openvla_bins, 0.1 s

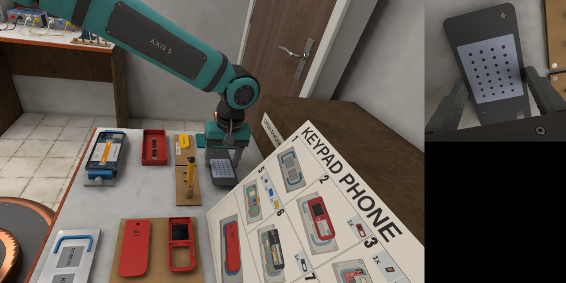R 26 59 661, -13 81 57, -98 -2 -20, 70. Camera 450, 15 -81 -57

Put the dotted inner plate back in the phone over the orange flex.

111 123 124 128 128 129 155
